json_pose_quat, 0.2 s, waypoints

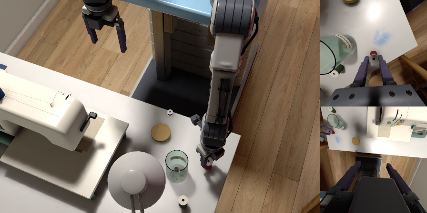R 605 -71 370, 0 0 -100, 0 -100 0, 80. L 703 279 54, 0 0 -100, -87 49 0, 29. Camera 1147 350 1150, -45 -23 -86, -39 92 -4
{"right": {"position": [0.605, -0.071, 0.370], "rotation": [0.000, 1.000, 0.000, 0.000], "gripper": 0.080}, "left": {"position": [0.703, 0.279, 0.054], "rotation": [0.000, 0.503, -0.864, -0.001], "gripper": 0.029}}

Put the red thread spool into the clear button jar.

{"left": {"position": [0.703, 0.279, 0.101], "rotation": [0.001, 0.539, -0.842, -0.001], "gripper": 0.020}}
